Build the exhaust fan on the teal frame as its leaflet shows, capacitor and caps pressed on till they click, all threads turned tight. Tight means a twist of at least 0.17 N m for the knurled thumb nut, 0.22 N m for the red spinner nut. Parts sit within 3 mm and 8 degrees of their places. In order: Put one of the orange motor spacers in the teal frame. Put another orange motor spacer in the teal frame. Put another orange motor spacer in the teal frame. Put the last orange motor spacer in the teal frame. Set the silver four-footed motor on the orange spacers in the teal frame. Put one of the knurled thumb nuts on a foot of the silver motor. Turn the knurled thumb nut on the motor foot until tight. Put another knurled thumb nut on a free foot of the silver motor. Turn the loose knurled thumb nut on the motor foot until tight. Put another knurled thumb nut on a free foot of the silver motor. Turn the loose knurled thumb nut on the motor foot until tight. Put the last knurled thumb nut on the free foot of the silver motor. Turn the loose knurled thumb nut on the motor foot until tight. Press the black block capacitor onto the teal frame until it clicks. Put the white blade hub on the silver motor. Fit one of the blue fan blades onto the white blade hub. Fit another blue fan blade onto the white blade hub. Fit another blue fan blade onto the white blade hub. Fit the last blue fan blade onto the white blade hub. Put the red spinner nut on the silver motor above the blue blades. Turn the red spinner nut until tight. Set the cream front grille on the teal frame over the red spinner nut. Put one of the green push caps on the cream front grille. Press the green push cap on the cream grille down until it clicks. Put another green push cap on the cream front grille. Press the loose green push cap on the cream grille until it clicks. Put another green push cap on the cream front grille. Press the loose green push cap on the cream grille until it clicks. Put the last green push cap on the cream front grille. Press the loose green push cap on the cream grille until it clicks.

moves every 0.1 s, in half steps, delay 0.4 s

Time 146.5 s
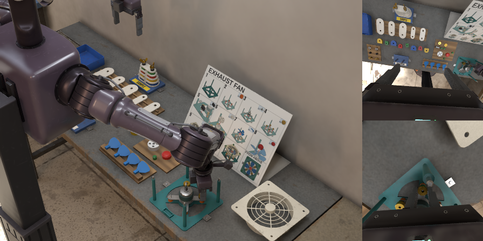C540 R512854564500600500503500400023e499738506 L446747672500600500573500431110e371668664

R496498499500520500500
R498498500500462500500
R498498500500414500500
R500498502500394500500e508490512
R498498500500392500500
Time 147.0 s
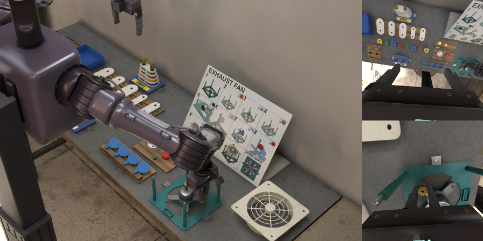C540 R511854564500600500423500436028e498740505 L446747672500600500573500431110e371668664

R498496502500392500500
R496498499500392500500
R498498500502392500500
R496498497500398500490
R498498500500434498500
